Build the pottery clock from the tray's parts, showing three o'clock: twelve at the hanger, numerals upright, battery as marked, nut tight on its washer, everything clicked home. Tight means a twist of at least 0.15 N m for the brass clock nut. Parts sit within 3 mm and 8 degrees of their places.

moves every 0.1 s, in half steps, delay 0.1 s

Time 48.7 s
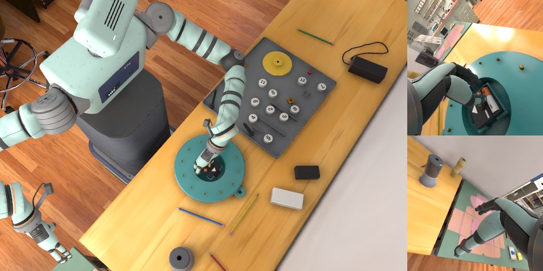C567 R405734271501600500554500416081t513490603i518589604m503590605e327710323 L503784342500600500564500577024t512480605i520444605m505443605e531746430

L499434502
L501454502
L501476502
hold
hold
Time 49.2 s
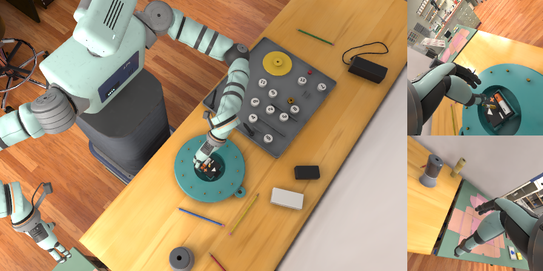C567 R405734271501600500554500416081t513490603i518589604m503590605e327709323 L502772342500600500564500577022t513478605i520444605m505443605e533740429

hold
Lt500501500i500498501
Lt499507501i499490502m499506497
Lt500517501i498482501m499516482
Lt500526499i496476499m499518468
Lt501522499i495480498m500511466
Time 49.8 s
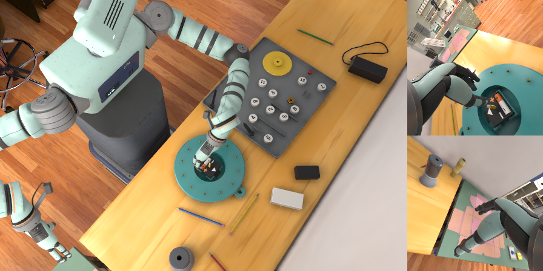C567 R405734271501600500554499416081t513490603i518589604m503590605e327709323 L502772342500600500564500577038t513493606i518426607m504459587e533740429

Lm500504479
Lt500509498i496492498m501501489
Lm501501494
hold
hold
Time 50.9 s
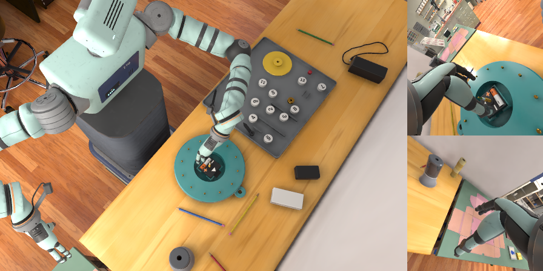C567 R405734271501600500554500416081t513490603i518589604m503590605e327709323 L508772350500600500564500577041t513499601i513427599m506463562e536739440

L568498602t500496499i500502500m500500499
L571498605500498500500t500500498i500501498m499500500
L571498605t500500498i500499500
L571498605502498499500t500498498i501502499m500500499
L571498605502496499500t500495499i501505500m500500497
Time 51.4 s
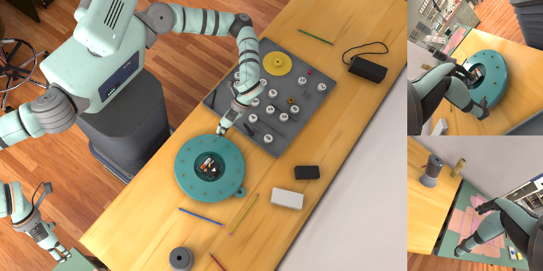C567 R405734271501600500554499416081t513490603i518589604m503590605e327710323 L527772378500600500562500578033t513492594i513429595m505463562e536735469

L571496605502496499500t500499497i500502496m500500501
L571496605501496502500t500501500i500499500m500500501
L573498604501496502500t500503499i500498498m500500502
L573500604502496499500t500500499
L571498605502496499500t500496499i500503499m500500499
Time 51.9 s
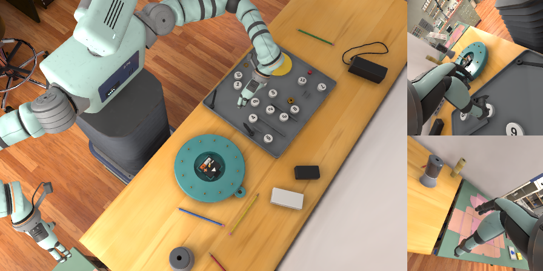C567 R405734271501600500554499416081t513490603i518589604m503590605e327709323 L547772406499600500559501581032t513491592i513431593m505463562e529728489

L571498605502496499500t500500499i499500500m501500500
L571498605502496499500t500498500i500502500m500500499
L571498605t500502499i500499499m500500501
L571498605501498498500
L571500605
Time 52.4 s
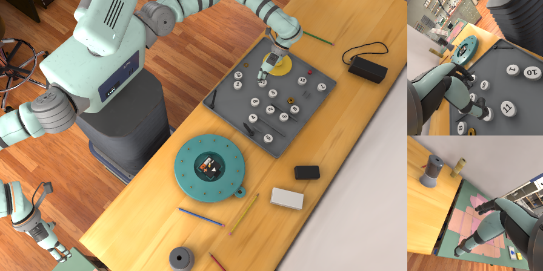C567 R405734271501600500554499416081t513490603i518589604m503590605e327709322 L568772437500600500556500583030t513490591i513432591m505463562e525723497

L570514603502498499500
L566530596502498499500
L552548577502498499500e518556460
L536556556e516566454
L517550533
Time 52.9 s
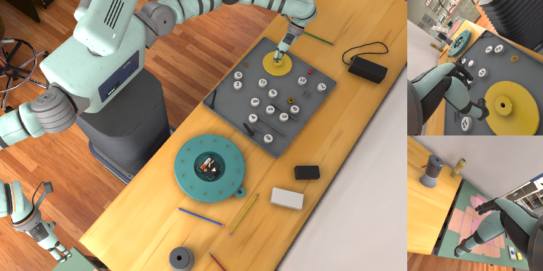C567 R405734272501600500554499416081t513490603i518589604m503590605e327709322 L584781460499600499555501584031t513491591i513431591m505463563e529733489

L506532513
L499514504
hold
hold
hold
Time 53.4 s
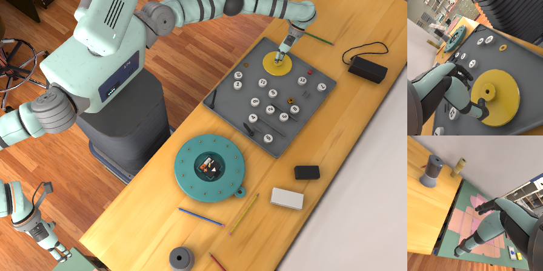C567 R405734272501600500554499416081t513490603i518589604m503590605e327709322 L585786462500600500555500584031t513491591i513431591m505463563e529736487

hold
hold
L498494499
hold
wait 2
L496506499
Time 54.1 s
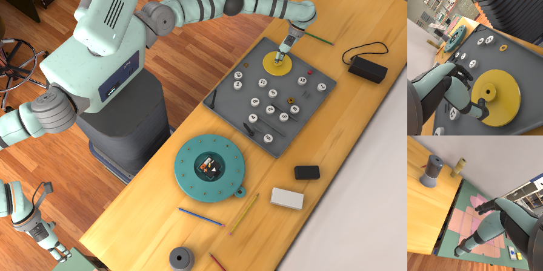C567 R405734271501600500554499416081t513490603i518589604m503590605e327709322 L585786462500600501555500584031t513491591i513431591m505463563e529736487

L494520500498498499500
L494536502
L496546501
L498538501
L498524501
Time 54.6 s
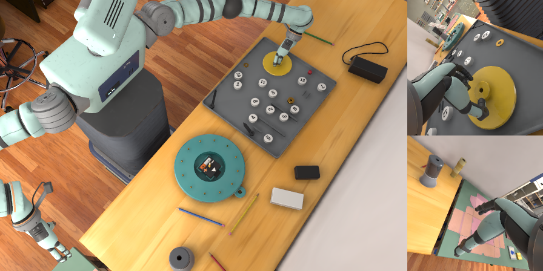C567 R405734272501600500554499416081t513490603i518589604m503590605e327709322 L584795462500600499554501584031t513491591i513431591m505463563e529741485

L496512499
L496504501
L498504501t500494500i500505500
Lt502489500i501511500
Lt502488500i501511501
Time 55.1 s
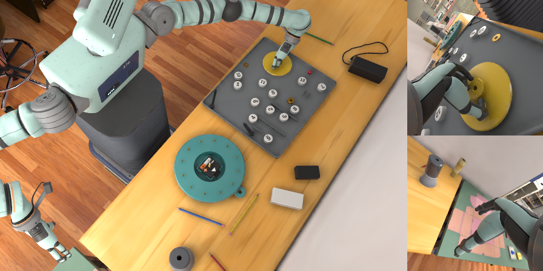C567 R404734271501600500554499416081t513490603i518589604m503590605e327709322 L584797462501600500554500584028t513489591i513433591m505463563e529742484

Lt500497499i500502499
Lt500492498i501506497m500500498
Lt501486496i502512495m500500497
Li502513496
Lt502485497i502515496m500500497
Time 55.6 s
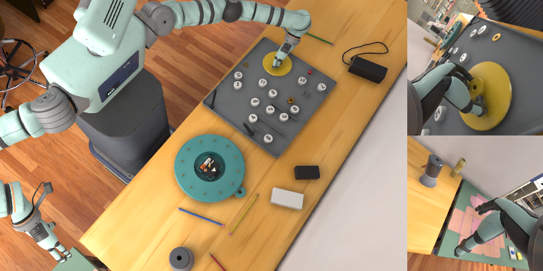C567 R405734271501600500554499416081t513490603i518589604m503590605e327709322 L584798461500600499554500584021t513484590i514437590m505463560e529742484

Lm500500497
hold
Lm500500497
L499498502
L499492502
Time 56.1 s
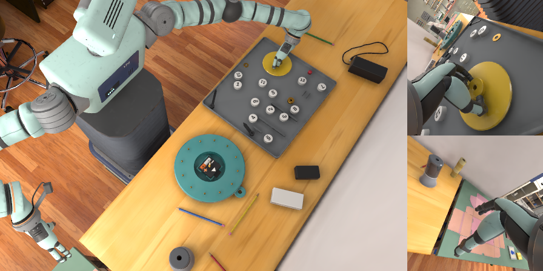C567 R405734271501600500554499416081t513490603i518589604m503590605e327709322 L584797461500600499554500584021t513484590i514438591m505463556e529742484

L498480501i502515495m500500498
L498466501
L492448494
L482428480i503515494m500499498
L470420459
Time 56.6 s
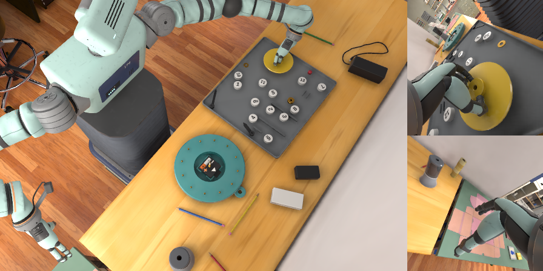C567 R405734272501600500554499416081t513490603i518589604m503590605e327709323 L583787459500600500554500584021t513484591i514438591m505463554e527737490

L455422434
L443442414
L435468402
L432486396498498501500
L431494395
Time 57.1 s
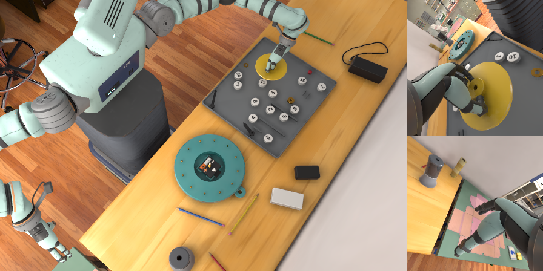C567 R405734271501600500554500416081t513490603i518589604m503590605e327709322 L568775436501600501554499584022t513484591i514438592m505462552e524732496

L431496395
L431496395
L431496393498498501500
L433496392
L433496394496498501500
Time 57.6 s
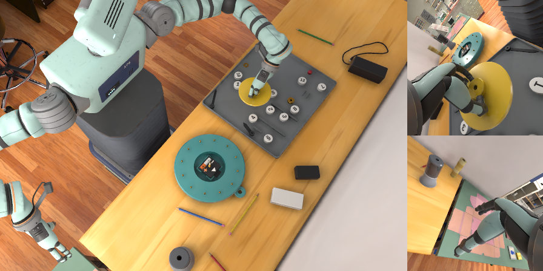C567 R405734271501600500554499416081t513490603i518589604m503590605e327709322 L550775407501600501553499585022t513484591i514438592m505462552e528738488

L431496395
L431496395498498501500
L431494393
L431494393498498501500
L431496395498498501500e508528402
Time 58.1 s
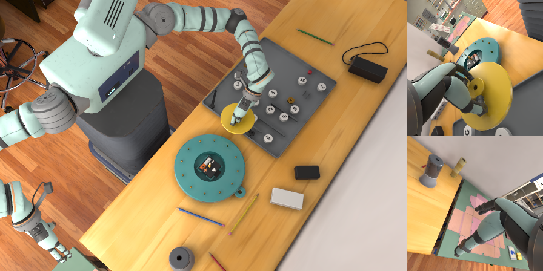C567 R405734271501600500554500416081t513490603i518589604m503590605e327709322 L530775375500600501551499586022t513484591i515438592m505462552e534744467

L431496395498498501500
L431496395
L434494398
L438496405
L449496423498498499500
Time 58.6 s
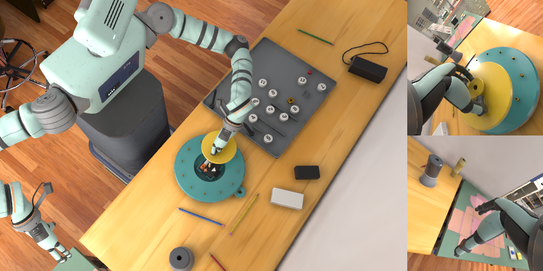C567 R405734271501600500554500416081t513490603i518589604m503590605e327710323 L514775350500600501550499586022t513484591i515438592m505462552e533747439

L464496446
L479498470
L491502490
hold
hold
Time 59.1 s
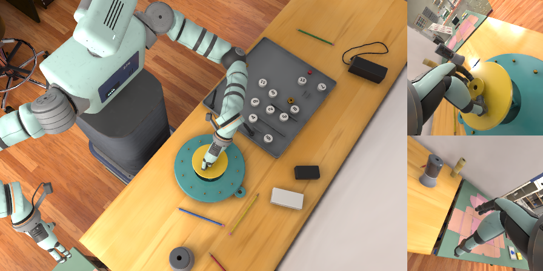C567 R405734271501600500554500416081t513490603i518589604m503590605e327710323 L509776342500600500550500587022t513484591i515438592m505462552e531748432

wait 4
L501498504
hold
hold
hold
L499500502
L499504502501500502500
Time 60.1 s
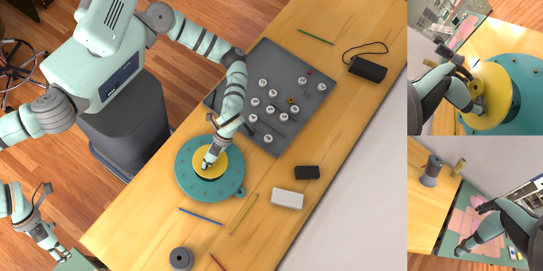C567 R405734271501600500554500416081t513490603i518589604m503590605e327710323 L509776342501600500550500587022t513484591i515438592m505462552e531748432

L499510504
L499514504t503485495
L499520502
L501524502
L501526502
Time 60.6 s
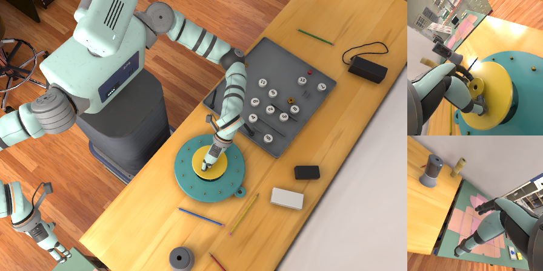C567 R405734271501600500554500416081t513490603i518589604m503590605e327710323 L509782342500600500550500587022t515484591i514438592m505462552e529751432

L499528502
L499526502
L499526502
L499522502e487522499
L499516502
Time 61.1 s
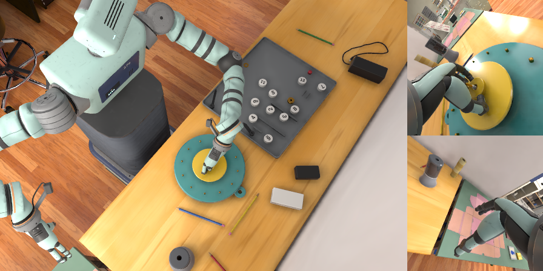C567 R405734271501600500554500416081t513490603i518589604m503590605e327710323 L509789342500600500550500587022t515484591i514438592m505462552e527756433

L499508504
L499500502
hold
hold
L501496502
hold
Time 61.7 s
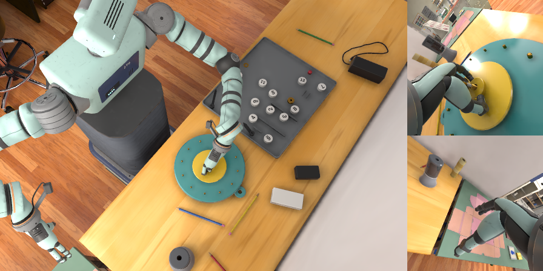C567 R405734271501600500554500416081t513490603i518589604m503590605e327710323 L509791342499600500550500587022t515484590i514438591m505462552e526757433

Lt500485496
hold
L499498502t500487497i501513495
Lt500495499i500506498
Lt501500500i501500500
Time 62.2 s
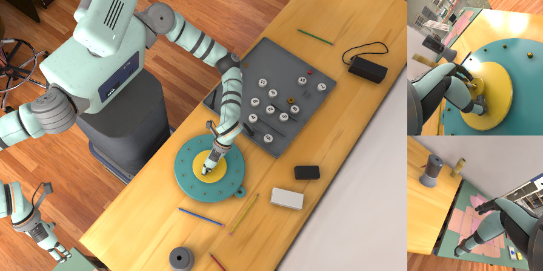C567 R405734271501600500554499416081t513490603i518589604m503590605e327710323 L509791342500600500550500587022t514484591i514438591m505462552e526757433

Lt501501500i501499500
Lt500502500i500498500
Lt499503500i500498500
Lt500505500i500495500
Lt499506500i499494500m500501504
Lt498505500i498494500m500500505
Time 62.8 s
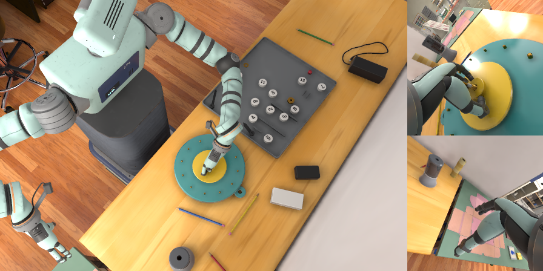C567 R405734271501600500554499416081t513490603i518589604m503590605e327710323 L509791342500600500550500587030t514489591i514432591m505463553e526757433

Lt498504500m500500505
L501498504t498503500m500500505
L501486504i499499500m500500504
L499470502m500501504
L499446502t501498499i500502500
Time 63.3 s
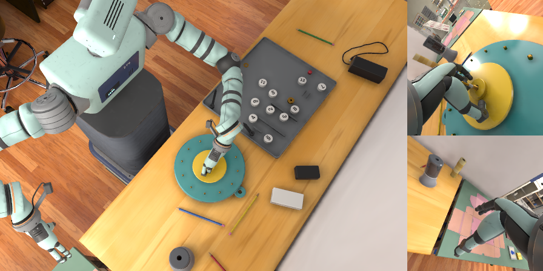C567 R405734271501600500554500416081t513490603i518589604m503590605e327710322 L509787342500600500550500587035t512493591i512429591m505463561e527756433

L499424504t501496499i500503500
L499432502t502493499i501506500
L501456504
L505476517500498500500t501495500i501505500
L512490536500494500500t500496500i500504500
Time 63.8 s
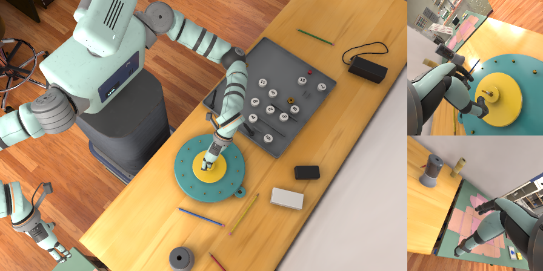C567 R405734271501600500554500416081t513490603i518589604m503590605e327710323 L510775343500600500549500587025t514486590i513435591m505464562e531748433

L523498566500490500500t500501500i500501500
L531498595500488500500t500496499i501505499m500500499
L538498614500490500500t500499500i500501500m500499500
L542498621501494502500t500498500i501504499e501494622
L543498623501502502500t500502501i500499501m500500501e490490621
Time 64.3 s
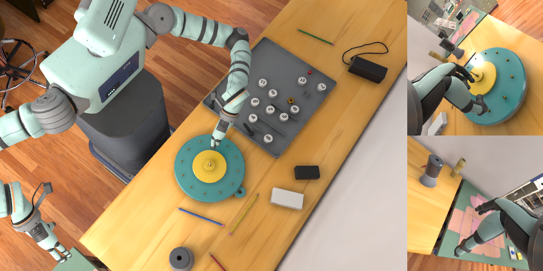C567 R405734271501600500554499416081t513490603i518589604m503590605e327710323 L520774372500600499541501591019t513483590i514440591m505463562e534747460

L541498624502508499500t500500501e483478617
L543500625502514499500e477470612
L543500625502520501500t500499500e473466603
L543498625502522501500e467462592
L543498625502524499500
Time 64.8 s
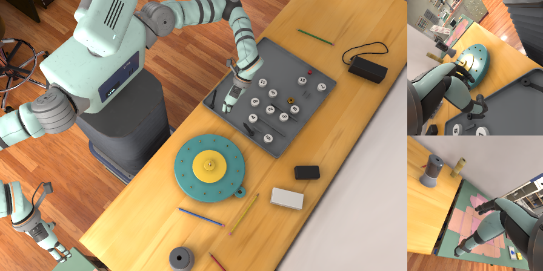C567 R405734271501600500554500416081t513490603i518589604m503590605e327710322 L530774402500600500553500585020t513483591i514438592m505463563e527739491

L543498625502524499500
L541498626502526499500
L541498624502530499500
L543500623502534501500
L543510623502536501500
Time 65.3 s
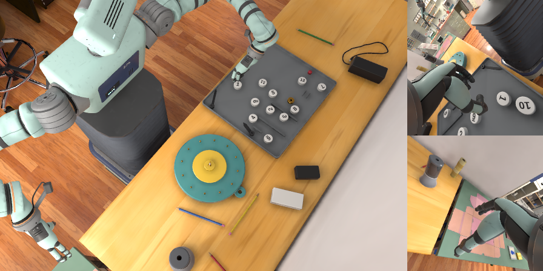C567 R405734271501600500554499416081t513490603i518589604m503590605e327709322 L542775436500600500574500568020t513483591i514438592m505463563e517726507

L540522620500536500500
L532540599502532499500
L525556576502526499500
L515550548502516499500
L504534522502508499500
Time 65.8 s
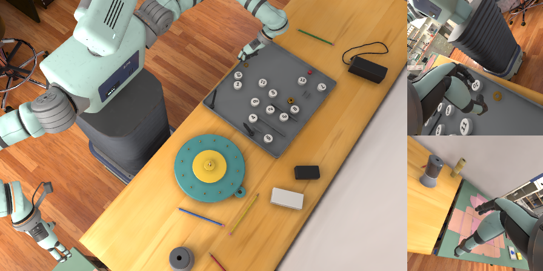C567 R405734272501600500554499416081t513490603i518589604m503590605e327709322 L550786459499600499588501547020t513483591i514438592m505463563e515729509

L500518506
hold
hold
hold
L498506501499500498500
L498518501
